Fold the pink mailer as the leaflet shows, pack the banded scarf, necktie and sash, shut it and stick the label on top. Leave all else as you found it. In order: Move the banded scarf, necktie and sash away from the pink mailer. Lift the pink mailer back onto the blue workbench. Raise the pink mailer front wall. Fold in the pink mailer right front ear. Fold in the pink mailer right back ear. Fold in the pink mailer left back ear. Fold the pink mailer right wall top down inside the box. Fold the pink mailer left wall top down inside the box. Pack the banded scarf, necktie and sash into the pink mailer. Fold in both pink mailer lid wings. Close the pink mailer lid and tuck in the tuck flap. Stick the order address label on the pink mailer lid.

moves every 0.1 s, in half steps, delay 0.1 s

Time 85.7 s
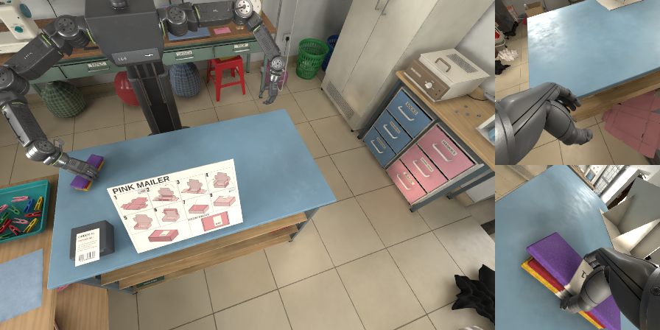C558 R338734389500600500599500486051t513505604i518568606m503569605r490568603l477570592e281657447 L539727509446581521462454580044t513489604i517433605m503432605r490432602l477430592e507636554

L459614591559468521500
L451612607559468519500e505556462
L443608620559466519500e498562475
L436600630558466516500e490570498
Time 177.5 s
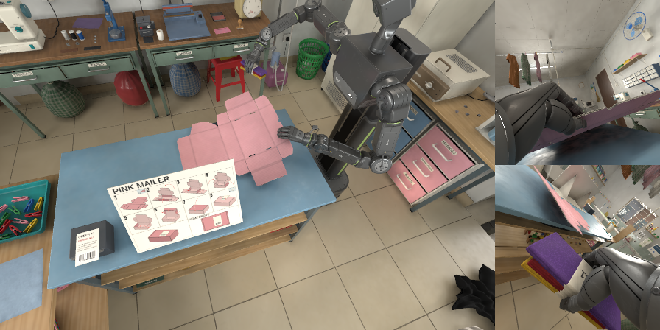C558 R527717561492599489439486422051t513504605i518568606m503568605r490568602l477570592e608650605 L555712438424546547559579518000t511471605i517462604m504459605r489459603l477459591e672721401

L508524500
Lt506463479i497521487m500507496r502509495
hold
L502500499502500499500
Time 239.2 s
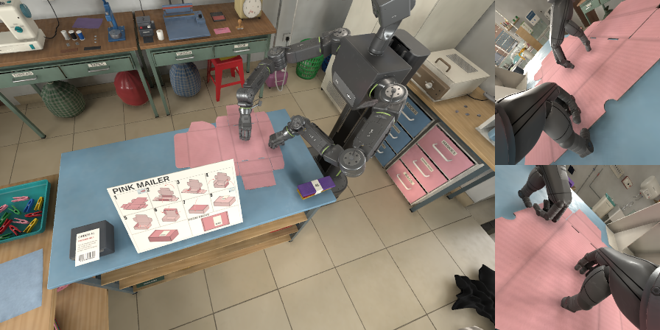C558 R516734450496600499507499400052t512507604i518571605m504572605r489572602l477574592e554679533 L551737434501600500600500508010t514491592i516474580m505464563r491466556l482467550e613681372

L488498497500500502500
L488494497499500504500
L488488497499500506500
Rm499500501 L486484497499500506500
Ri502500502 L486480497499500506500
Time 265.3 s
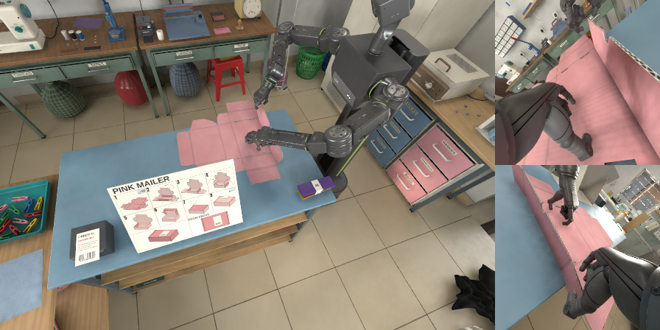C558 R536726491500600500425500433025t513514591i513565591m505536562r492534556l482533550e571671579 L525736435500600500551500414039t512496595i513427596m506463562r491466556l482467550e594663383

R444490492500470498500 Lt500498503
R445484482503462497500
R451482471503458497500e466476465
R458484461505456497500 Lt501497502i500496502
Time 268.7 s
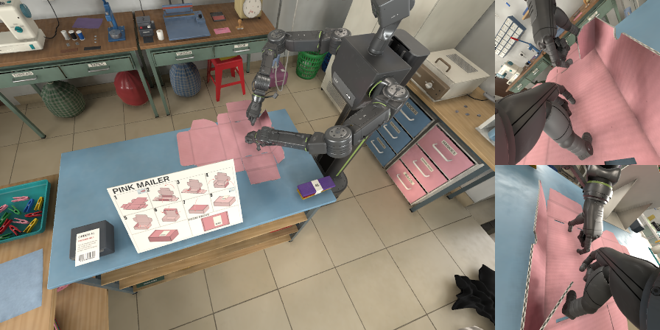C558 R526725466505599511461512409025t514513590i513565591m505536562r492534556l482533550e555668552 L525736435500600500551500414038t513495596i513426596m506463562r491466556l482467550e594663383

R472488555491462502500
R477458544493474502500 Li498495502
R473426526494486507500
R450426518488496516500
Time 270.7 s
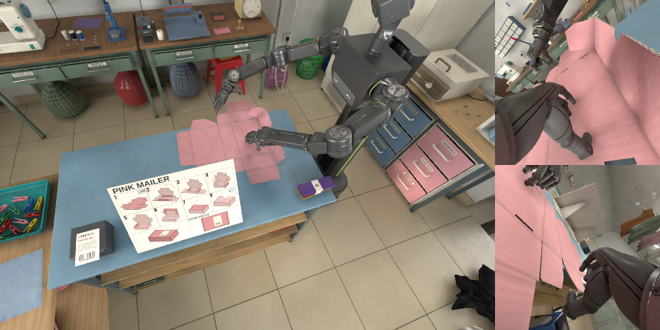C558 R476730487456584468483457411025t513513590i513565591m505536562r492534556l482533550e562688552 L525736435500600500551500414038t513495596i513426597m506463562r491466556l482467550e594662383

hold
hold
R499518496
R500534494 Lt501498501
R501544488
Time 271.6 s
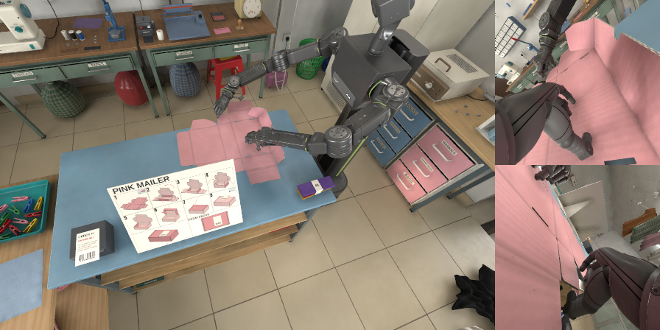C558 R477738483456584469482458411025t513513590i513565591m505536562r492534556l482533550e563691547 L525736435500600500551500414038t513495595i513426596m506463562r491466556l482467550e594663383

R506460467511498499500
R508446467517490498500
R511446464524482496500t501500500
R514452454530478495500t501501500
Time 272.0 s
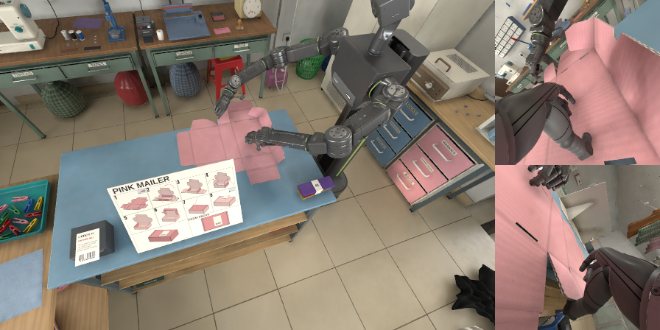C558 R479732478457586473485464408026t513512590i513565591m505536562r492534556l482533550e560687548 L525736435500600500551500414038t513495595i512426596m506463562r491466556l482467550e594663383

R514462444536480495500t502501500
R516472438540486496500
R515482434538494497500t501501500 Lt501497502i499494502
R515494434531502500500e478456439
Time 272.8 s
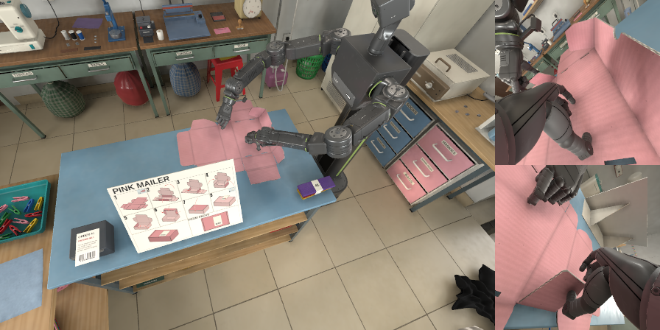C558 R484726458462593499493496400025t514513591i513565591m505536562r492534556l482533550e552671532 L525736435500600500551500414038t513495595i513426596m506463562r491466556l482467550e594663383

R510552461500500500500t500501499
R504540474
R500520490
R497490505
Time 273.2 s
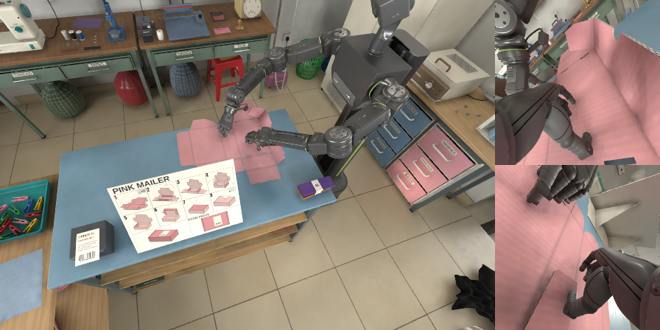C558 R486734451463593500493497400024t513514590i513565591m505536562r492534556l482533550e553674524 L525736435500600500551501414038t513495595i513426597m506463562r491466556l482467550e594663383

R494470517502500500500t501500500
R491460529
R488464538
R487470544496500499500
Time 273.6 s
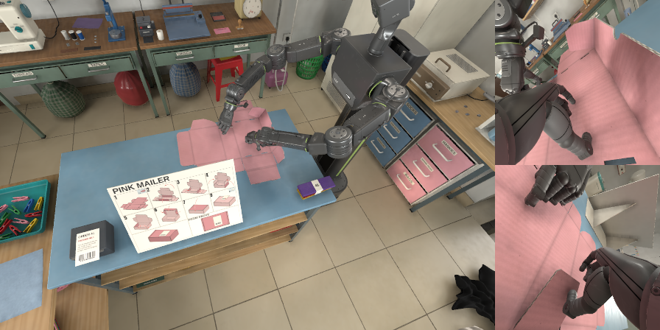C558 R485728455462593501493498400024t514514590i513565591m505536562r492534556l482533550e552672528 L525736435499600500551501414038t513495595i513425597m506463562r491466556l482467550e594663383

R485476550494498499500t499499501
R487486552496500499500
R486492554504502501500e499486539
R487498552516506504500
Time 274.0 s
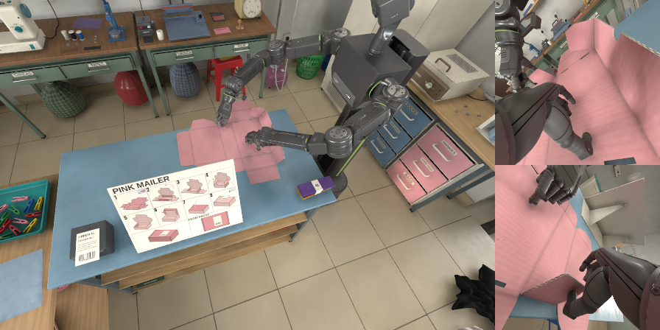C558 R483724464462593499493496400025t513513591i513565591m505536562r492534556l482533550e552671536 L525736435499600500551501414038t513495596i513426597m506463562r491466556l482467550e594663383

R487500550526510504500
R491502535522508503500
Lt501497501
hold
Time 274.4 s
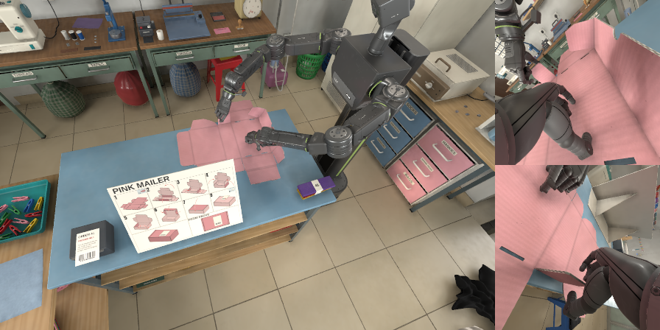C558 R482724471460591511488507401025t513513591i513565591m505536562r492534556l482533550e551667538 L525736435500600500551501414038t513495596i513426597m506463562r491466556l482467550e594663383

hold
hold
Rt501505500i501495500
Li499495502
R498502501i501495500
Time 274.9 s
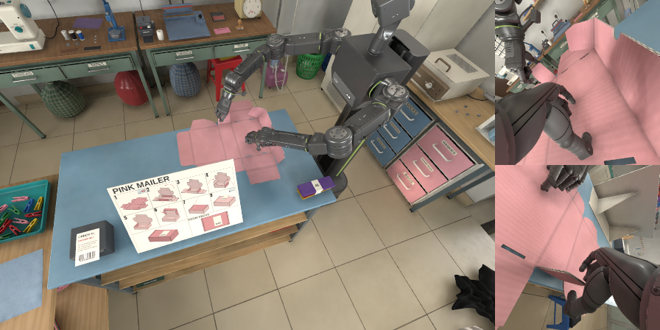C558 R481724471460591512488508401022t513515591i514563592m505536562r492534556l482533550e551667538 L525736435499600501551501414038t513495595i513425597m506463562r491466556l482467550e594663383

Ri500495500
Ri500495500
Rt500501500i500495500
Rt500503500i500495500
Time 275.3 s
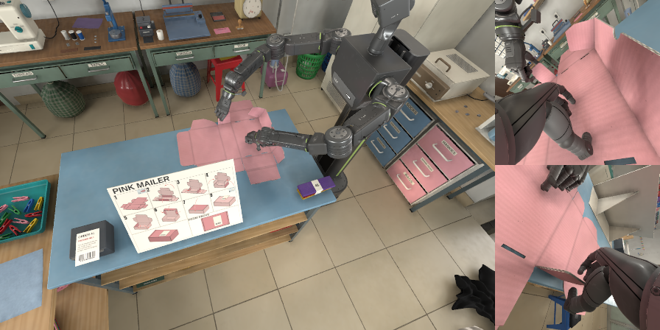C558 R481724471460591512488508401016t514518591i514557592m505536562r492534556l482533550e551667539 L525736435499600501551501414038t513495595i513425597m506463562r491466556l482467550e595663383

Rt501504500i501495500 Li498495501
Rt501504500i501495500
Rt501504500i501495500
Rt500504500i500495500
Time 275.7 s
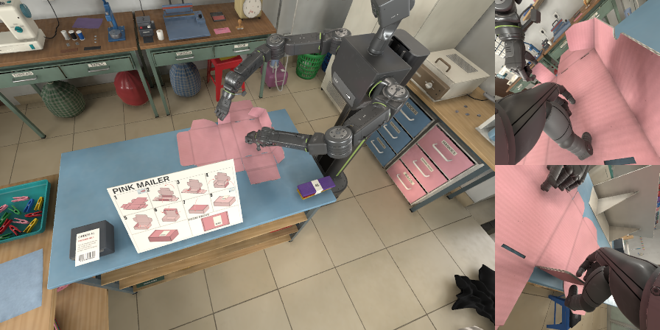C558 R481724471460591512488508401008t515522591i515551592m505536562r492534556l482533550e551667539 L525736435499600501551501414038t513495595i513425596m506463562r491466556l482467550e595663383

Rt500504500i500495500
Rt500504500i501495500
Rt500504499i501495499 Li499496502
Rt500504499 Lt501498502
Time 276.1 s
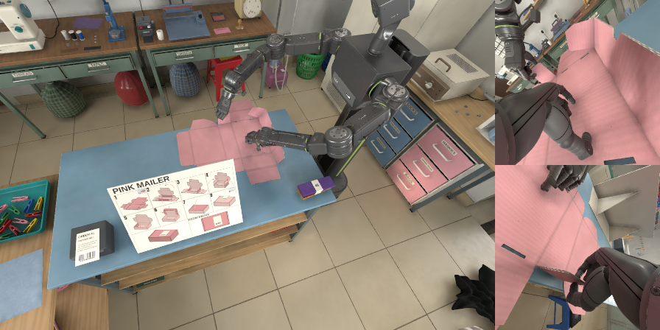C558 R481724471460591512488508401001t515527591i516545592m506536562r492534556l482533550e551667539 L525736435500600500551501414038t513495595i512425596m506463562r491466556l482467550e594663383

Rt500500499i499500500
Rt501508496i502492495m500500499r500500499l500500499
Rt502516490i503485489m500500497r500500497l500500498
Rt503522486i505480483
Rm500500497l501500498
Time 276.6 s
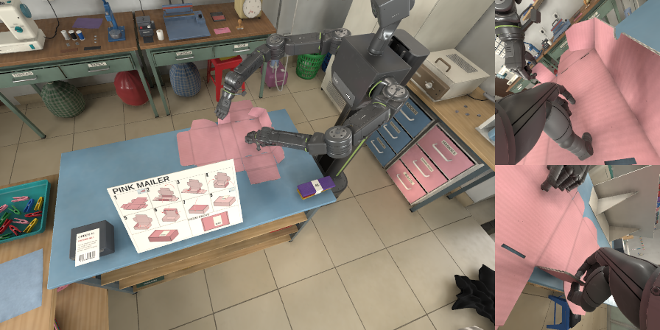C558 R481724471460591512488508401000t514529590i516543591m506536560r492534553l482533549e551667538 L525736435500600500551501414038t513495595i513426597m506463562r491466556l482467550e594663383

Rt504522486i505480483m500500497r500500498l501501498 Lt500497502
Rr500500498
R500500502m500500497r500500498l500500498
R510494502499498498500r500500498l500500498
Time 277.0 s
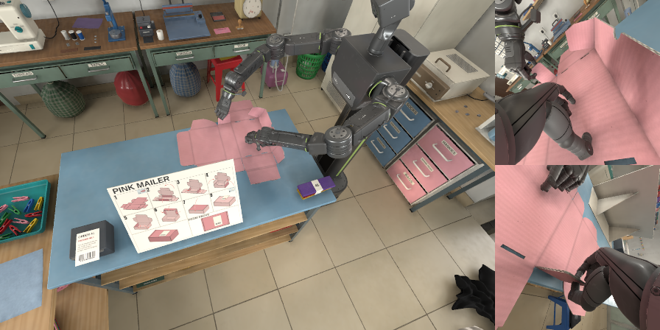C558 R481724471460591512488508401000t514530591i516543592m506536557r492534551l482534546e551667539 L525736435500600500551501414038t513495595i513426597m506463562r491466556l482467550e594663383

R522486503497494497500 Li498496502
R532484506495492497500i505479482m500500498r500500498l500500498
R537484507495490497500
R542488506495490497500
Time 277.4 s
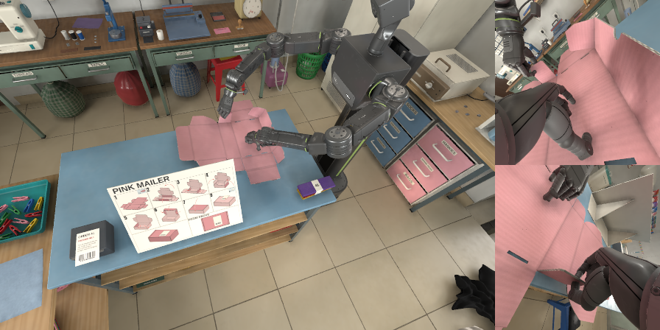C558 R485722471461592508492505400000t515531591i516543592m506537555r492534549l482534544e552666542 L525736435500600501551501414038t512495595i513426597m506463562r491466556l482467550e594663383

R544490507495490497500m500501499r500501499l500501499
R544494505495490497500
R545498503495490497500
R545504501495498495500e509498531 Lt501498501
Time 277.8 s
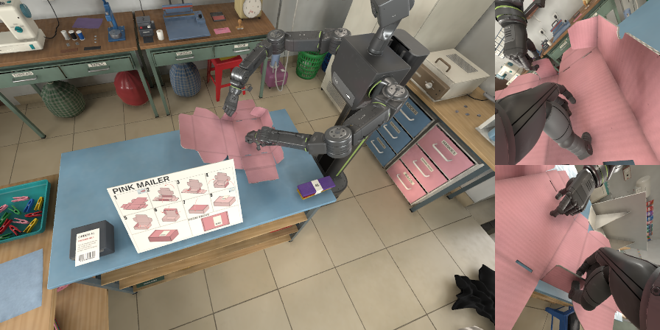C558 R492720472461592502498502400000t514531591i516542592m506537553r492535548l482535543e553666549 L525736435500600501550501414038t512495596i514425597m506463562r491466556l482467550e594663383

R546510499496508493500t504520484m500500499r499501499e504492524 Li496497501
R543516492495520488500
R542520490495528488500
R538526487495532488500 Lt502499502
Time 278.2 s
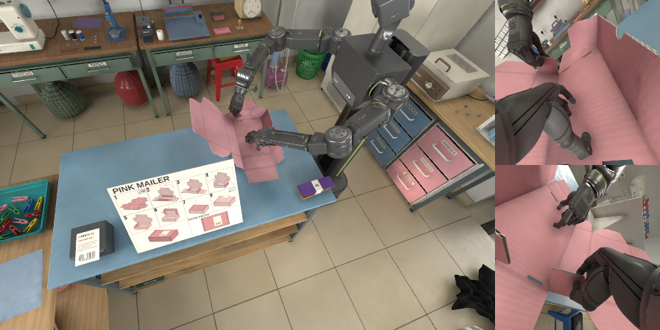C558 R499720471465593501493498400000t513531590i516542592m506537553r491535547l482535543e554665554 L525736435499600501550501414038t512494595i513424596m506463562r491466556l482467550e594663383

R536532486495534488500 Li497498502
R533536485493536486500t506519487i505480481r500501499
R529538484493536488500 L501528496t503499502i498499502
R517532488494526490500
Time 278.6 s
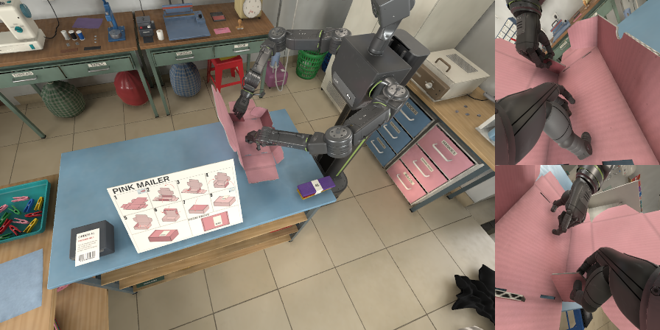C558 R506724469471596504472496404000t513531588i516543592m506537552r491536547l482535543e555666555 L525736435499600501550501414038t512494595i512424597m506463562r491466556l482467550e594663383

Rt506519489
Li498500502
hold
Lt504500501
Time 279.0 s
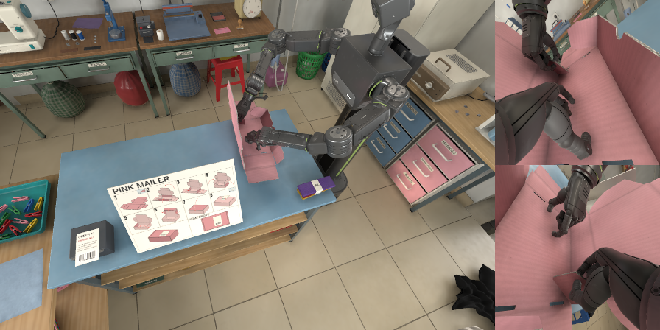C558 R508726468474596504464494407000t514531588i516543592m506537552r491536547l482535543e555669554 L525736435499600501550501414038t512494595i512424597m506463562r491466556l482467550e594663383

L496498499500500498500i499500502
L499472498499500498500
Rt505519490i505480479 L499440496499498498500i499501501
L502410484500492502500t499501500i500501499e513434474
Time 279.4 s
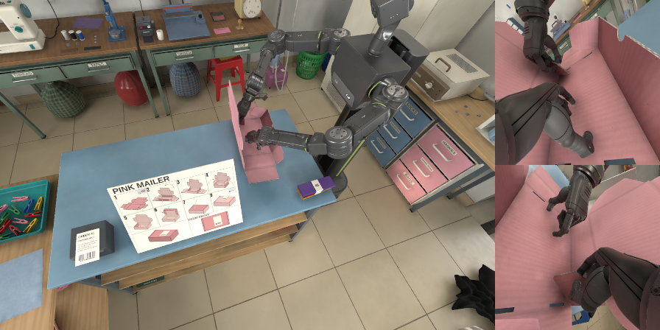C558 R508726468474597504464495407000t514531588i516543592m506537552r491536547l482535543e555669554 L525734435500600501550501413038t515494596i511424598m506463562r491466556l482467550e595663382

L506398468503486505500t498501500i502501499
L508424442506476508500
L508460418510468511500i501500499
L508488401512462511500
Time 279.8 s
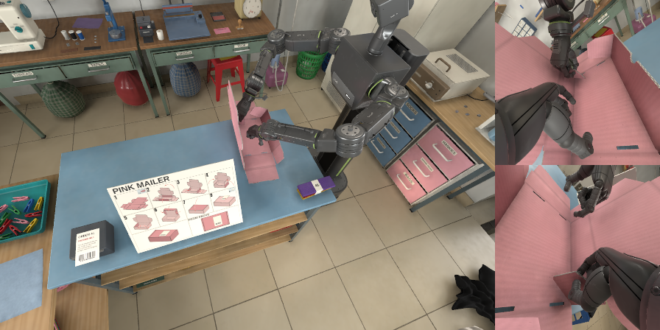C558 R508726468474597504464495407000t514531588i516542592m506537552r491536547l482535543e555668554 L525719429496600502558504419038t513495596i513426597m506463562r491466556l482467550e599652376

L508500395513460514500t499500500e563502446
L508502395513460514500e564502452
L507502397513460516500
L507502397513460514500
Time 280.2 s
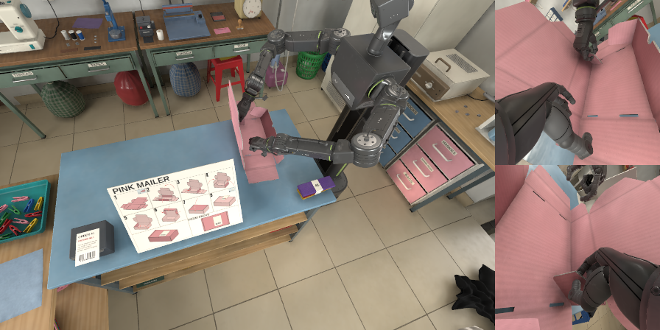C558 R508726468474597504464495407000t515531588i516542592m506537552r491536547l482535543e556669555 L526718408486599509577516438038t513495596i513425597m506463562r491466556l482467550e613651364

L509502397513458514500
Rt504519491 L509502397511458513500
L508502403511460515500
L505500431
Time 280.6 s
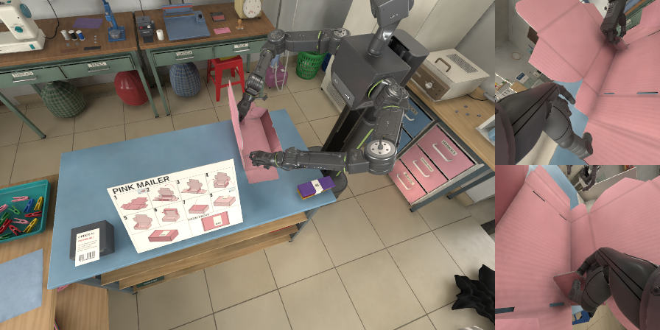C558 R508726468474597504464495407000t515531588i516542592m506537552r491536547l482535543e556669554 L527718393477597511587526457038t513495596i513425597m506463562r491466556l482467550e621652360

L502500466503486505500
L500500490
Ri505480478
hold
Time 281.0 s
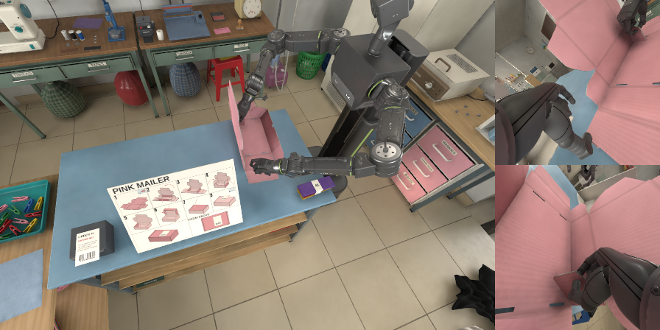C558 R508726468474597504464495407000t515530588i516542592m506537552r491536547l482535543e556669554 L527718386473595511589530466038t513495596i513425597m506463562r491466556l482467550e625653358

hold
hold
L501498504e496494501
L503498505e496490501
Rt505519492i506480478 L503498505
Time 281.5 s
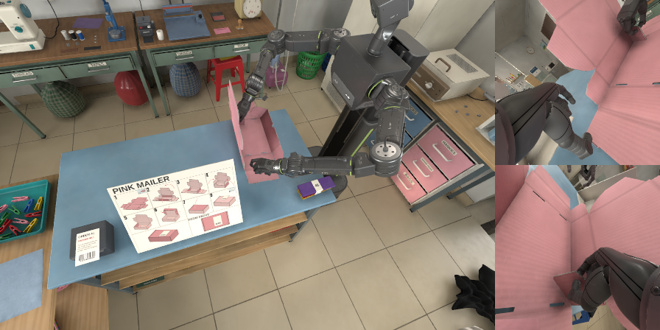C558 R508726468474597504464495407000t515530588i516542592m506537552r491536547l482535543e556669554 L527718386473596511589530466038t513495596i513425597m506463562r491466556l482467550e625652358

hold
hold
hold
Re500504498 Le504516499
Le511532497
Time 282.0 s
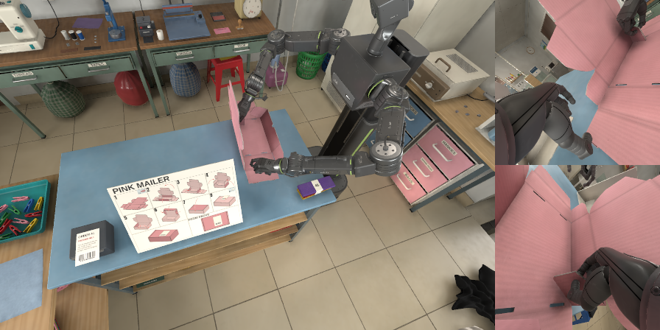C558 R508726468474597504464495407000t515530590i516542591m506537552r491536547l482535543e555669554 L527718386473596511589530466038t513495596i513425597m506463562r491466556l482467550e624651358

L501500502e516546496
Le519554497
Le519554499
Le516558502
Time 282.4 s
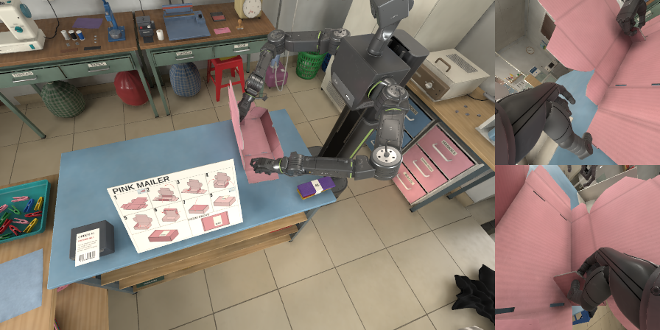C558 R508726468475597505464495407000t515530590i516542591m506537552r491536547l482535543e556669554 L527718387473596511589529466038t513495596i513425597m506463562r491466556l482467550e627657357

Le517560504
Le515560508
Le514560510
L493506504e500554515
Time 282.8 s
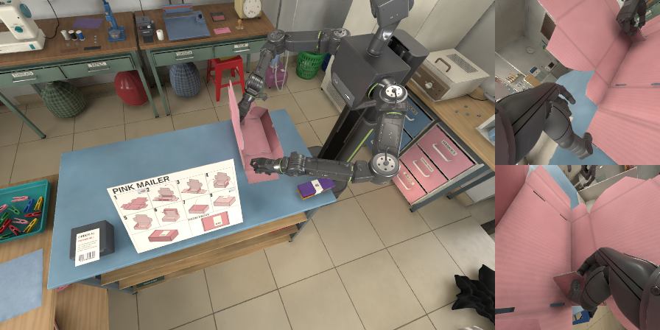C558 R508726468475597505464495407000t515530590i516542591m506537552r491536547l482535543e556669554 L527718386473596511589529466038t513495596i513425597m506463562r491466556l482467550e631670358

L475520508500498500500e478546521
R499506504500500500500 L458532512499496498500
L449540516497496495500
L449540522497496495500
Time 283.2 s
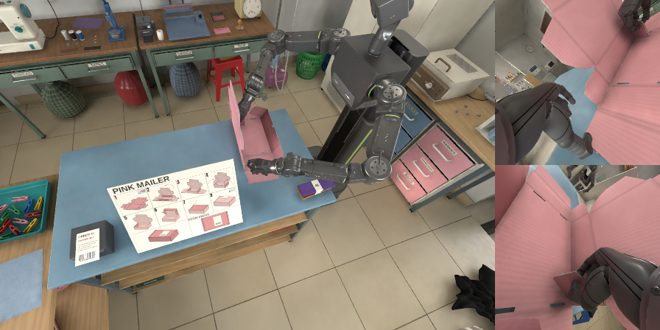C558 R508726468474597505464495407000t515530590i516542591m506537552r491536547l482535543e555669554 L523722388474596511590528467038t513495596i513425597m506463562r491466556l482467550e628675360

L455534532497496497500
L464524545
L475512558
L496502557
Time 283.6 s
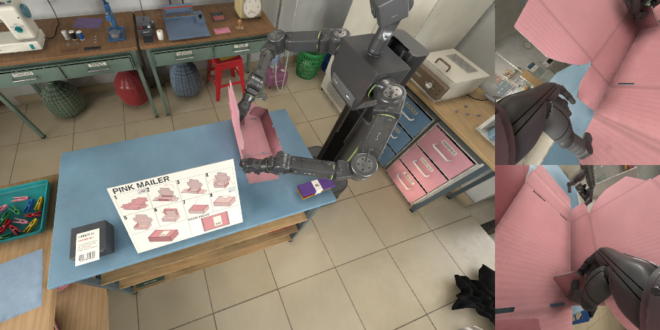C558 R508726468474597505464495407000t515530590i516542591m506537552r491536547l482535543e556669554 L515728393476597509591526468038t513495596i513425597m506463562r491466556l482467550e619679366

L526498546500498502500
L551498533501500504500
L562498534502500507500
L557498543504500509500
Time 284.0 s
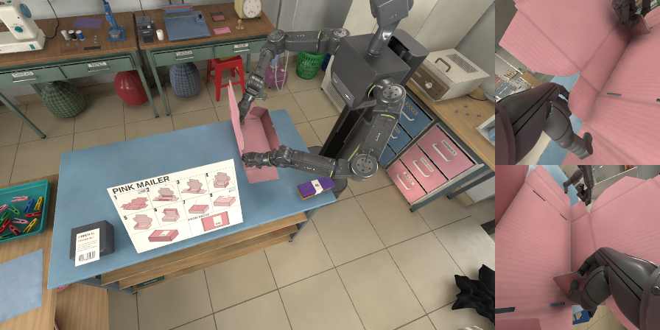C558 R507726468474597505464495407000t516530590i516542591m506537552r491536547l482535543e556669554 L520728400474596509591528469038t513495596i512425597m506463562r491466556l482467550e621680366

L548500555504500509500i500501500
L535502565504500507500
R502504500t503520489i506481478 L521504571502498507500i501501500
L506506576502494509500m499499501
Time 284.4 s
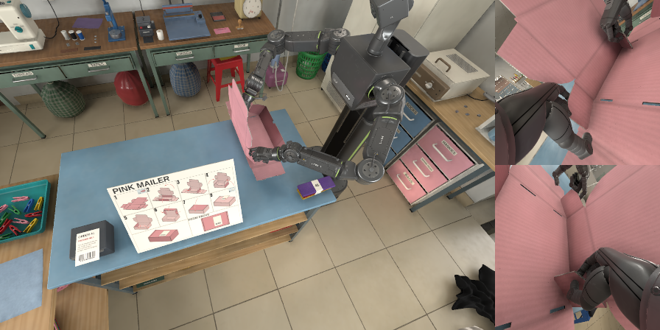C558 R507727468474597505464495407000t516530591i516541591m506537552r491536547l482535543e556669555 L528727410468594511589534470038t512495596i511426596m506464562r491466556l482467550e628685365

L492506574503486511500
L480504571503480513500e480566555
L467506566503476513500i502499501
L454506559501474513500i502498501
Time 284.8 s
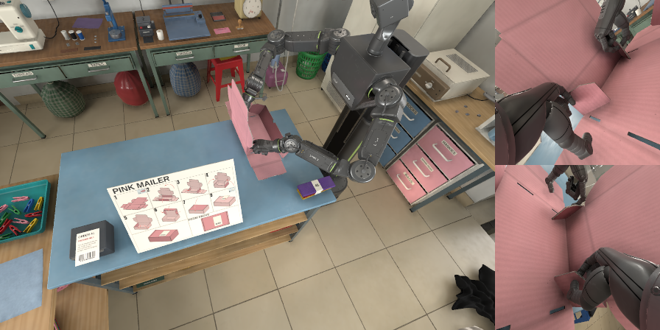C558 R507727468474597505464495407000t516530591i516541591m506537552r491536547l482535543e556669554 L525728422461591509589540480037t512495596i513427597m505463563r491466556l482467550e626696373

L445508546501472513500
L451506533501476513500i501499500
L468504519
L495500505500498502500
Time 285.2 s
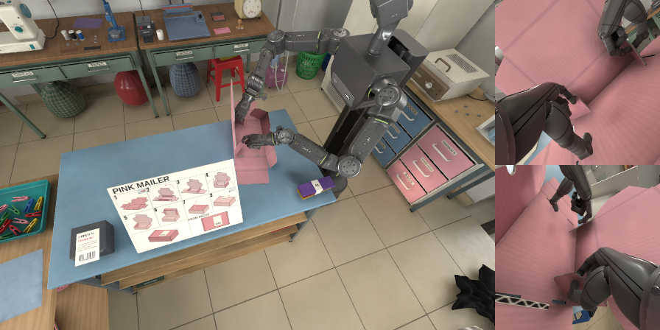C558 R507727468474597505464495407000t516530591i516541591m506537552r491536547l482535543e556669554 L517729428454589504588546492038t512495596i514426597m505463563r491466556l482467550e622704383

L521498491499508496500i499499499
L540496479498516491500
L547494470499520489500
L545494462499522489500i499499500
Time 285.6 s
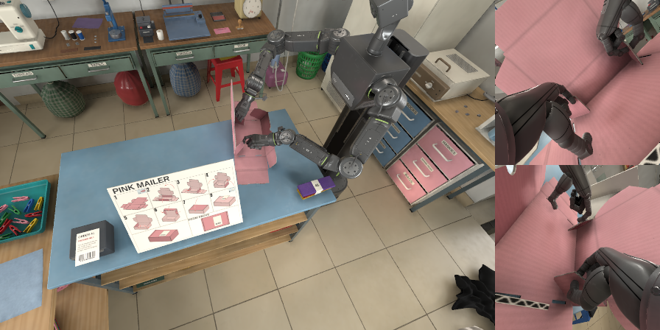C558 R507727468474597505464495407000t516530591i516541591m506537552r491536547l482535543e556669554 L520729427456590506589544488038t512495596i513426596m505463563r491466556l482467550e623703381

L538494456499522489500
L531496450497522487500i500500501
L522494446497522487500i500501500
L514496452499520489500
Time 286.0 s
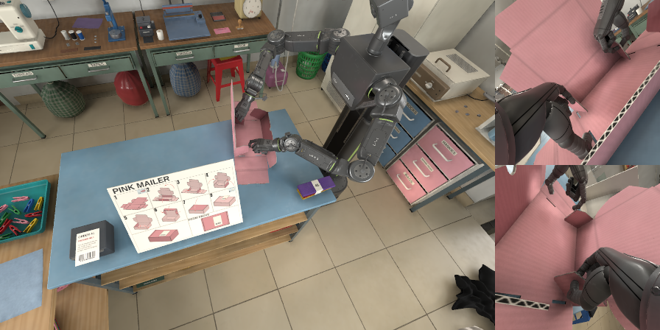C558 R507727468474597505464495407000t516530591i516541591m506537552r491536547l482535543e556669554 L527728419463593509589538476038t512495596i513425597m505463563r491466556l482467550e627695371

L508496467
hold
hold
Rt502520488i506481479
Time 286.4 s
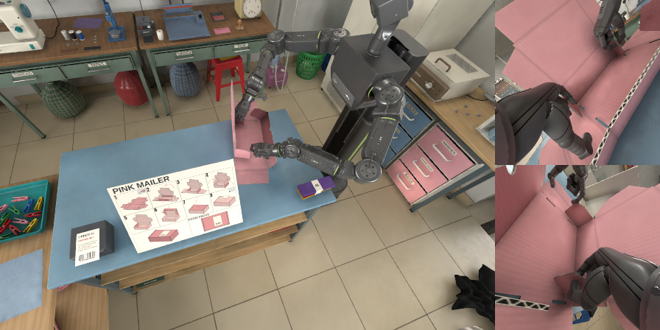C558 R507727468474597505464495407000t516530591i516541591m506537552r491536547l482535543e556669554 L528728414467594512589535470038t512495596i512426597m505463563r491466556l482467550e628687366

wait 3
L502498500
hold
hold
L498504518496500491500
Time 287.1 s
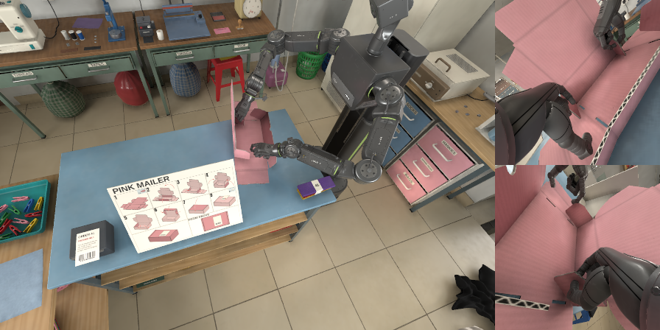C558 R507727468474597505464495407000t516530591i516541591m506537552r491536547l482535543e556669554 L528728414467594511589535470038t512495596i512426597m505463563r491466556l482467550e628687366

L493508537494498482500
L489512553492498475500e441498529
L488514555490498473500
L495522546491500477500
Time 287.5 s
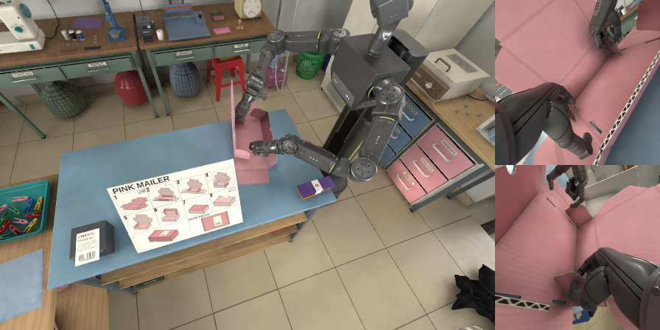C558 R507727468474597505464495407000t516530591i516541591m506537552r491536547l482535543e556669554 L527729419475596509591526469038t512495596i512426597m505463563r491466556l482467550e623687368

L503526536494500482500
L516522527496494491500
L528510521499488496500
L536504521500482500500
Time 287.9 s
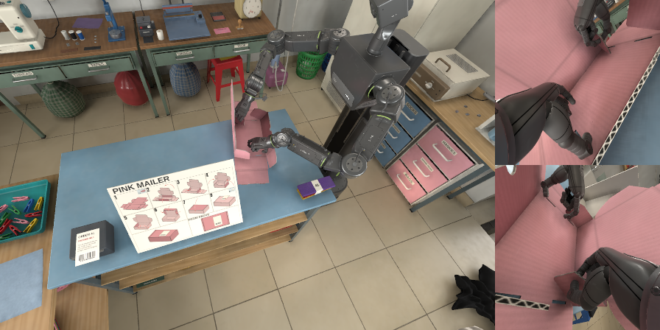C558 R507727468474597505464495407000t516530591i516541591m506537552r491536547l482535543e556669554 L528733425486599504594514469038t512495596i512426597m505463563r491466556l482467550e617688373

L538500522500480500500
L537500524500480500500t501501499
L533498525500482500500t501502499
L524500518500486500500
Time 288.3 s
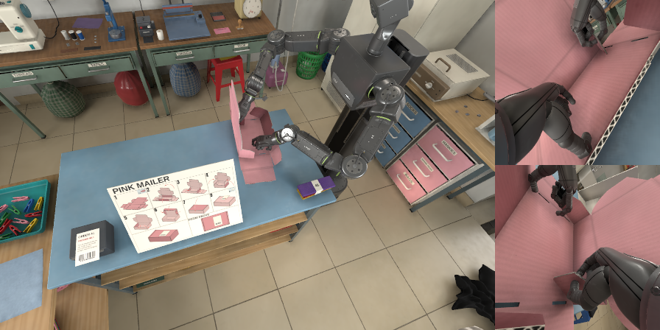C558 R508727468475597505464495407000t516530591i516541591m506538552r491536547l482535543e556669554 L534734429486599503597514480037t512494596i512426597m505463563r491466556l482467550e620692373

L512494509
L496464501t501502500
L484428496
L488400497500498500500
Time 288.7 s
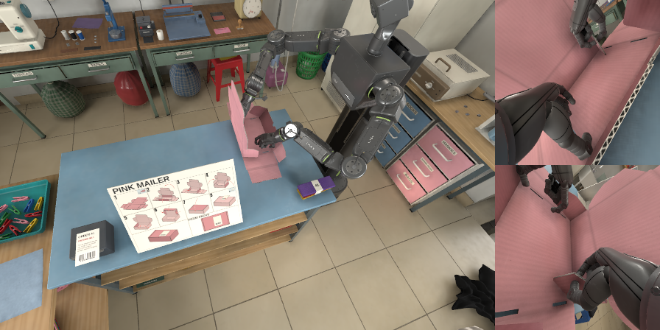C558 R508727468475597505464495407000t516530591i516541591m506538552r491536547l482535543e556669554 L536732431486599502598514486038t513496595i512426597m505463563r491466556l482467550e620693374

L502394500500494500500t499499500e474456487
Rt501521487i505481480 L516416500500482500500e482468491
L525446498500470502500e487476495
L530472497500462502500e486478497
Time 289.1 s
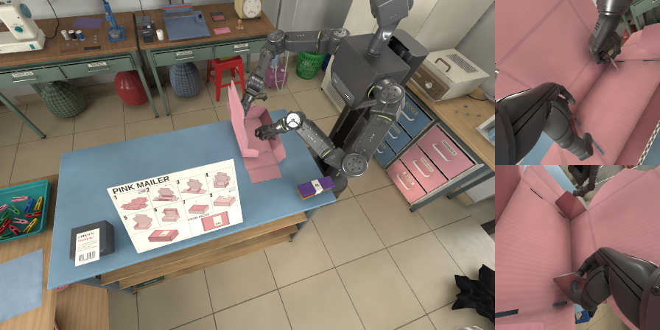C558 R508727468475597505464495407000t516530591i516541591m506538552r491536547l482535543e556669554 L536714430486599501599514492038t512495596i512426597m505463563r491466556l482467550e616686372

L529484499500460502500e476450490
L529488501500460500500e455394483
L529488499500460500500e440336483
L530488495500458500500e434304500
